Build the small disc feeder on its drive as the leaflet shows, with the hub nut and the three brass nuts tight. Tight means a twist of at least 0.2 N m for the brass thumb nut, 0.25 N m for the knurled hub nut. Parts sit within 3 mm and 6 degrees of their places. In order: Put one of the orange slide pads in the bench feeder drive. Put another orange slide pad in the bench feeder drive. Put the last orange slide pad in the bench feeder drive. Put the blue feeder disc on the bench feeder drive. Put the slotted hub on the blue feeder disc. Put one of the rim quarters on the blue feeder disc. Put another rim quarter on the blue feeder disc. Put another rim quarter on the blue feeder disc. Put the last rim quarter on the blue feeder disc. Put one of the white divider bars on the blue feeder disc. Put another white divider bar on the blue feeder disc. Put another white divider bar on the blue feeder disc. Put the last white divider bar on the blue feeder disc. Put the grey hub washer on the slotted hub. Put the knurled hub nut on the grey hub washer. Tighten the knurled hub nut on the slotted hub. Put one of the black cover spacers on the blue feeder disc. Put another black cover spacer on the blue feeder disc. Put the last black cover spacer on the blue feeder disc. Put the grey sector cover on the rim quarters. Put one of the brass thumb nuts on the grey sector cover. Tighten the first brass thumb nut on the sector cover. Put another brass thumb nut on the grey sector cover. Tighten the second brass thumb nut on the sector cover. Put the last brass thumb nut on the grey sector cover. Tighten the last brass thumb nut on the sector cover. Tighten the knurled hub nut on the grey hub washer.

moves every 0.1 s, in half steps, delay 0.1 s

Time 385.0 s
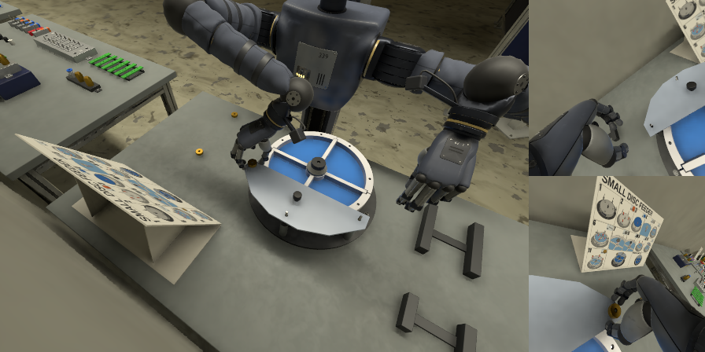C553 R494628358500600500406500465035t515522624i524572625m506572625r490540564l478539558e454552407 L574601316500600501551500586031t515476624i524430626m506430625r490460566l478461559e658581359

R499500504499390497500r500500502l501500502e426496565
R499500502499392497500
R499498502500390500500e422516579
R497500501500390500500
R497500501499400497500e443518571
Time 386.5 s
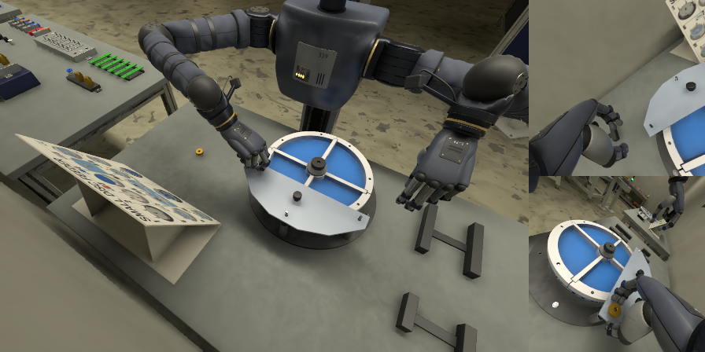C553 R493628358500600501596500473035t515522624i524572625m507572625r490540566l479539560e426584427 L573601316500600500551500586031t515476624i524430626m506430625r490460566l478461559e658581359

R501498496500390500500t500510500i500489500m500489500
R501500496500392500500t500511500i500488500m500489500
R501500498500428500500t501500500i499499500m500499500
R500500500499476502500t501503499i499500499m499499498r500501499l500500499
R497502501499532502500t501512496i498496498m499496497r500500497l500500497e479488524
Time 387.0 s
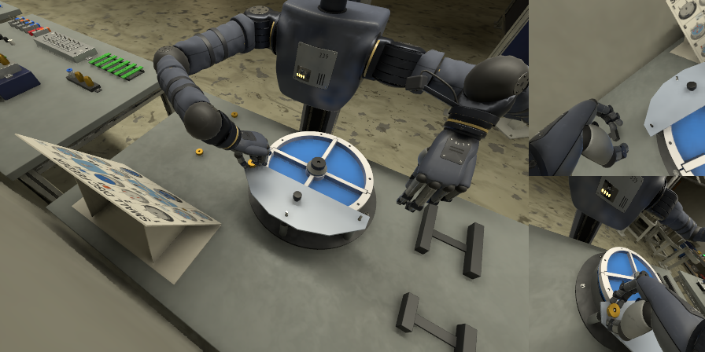C553 R494628358501600500590499543023t515528624i524566625m506565625r490540565l479539559e437588413 L574601315500600501551500586031t515476624i524430626m506430625r490460566l478461559e658581359

R497500503501578503500t502520494i499489497m499490496
R499500504501602503500r500500497l501500497
R501500503499610502500m500491497r500500497
R501498503498604499500i498490497m500491497l501501498e458468572
R499498502498594499500r500500497l500500498e471444558
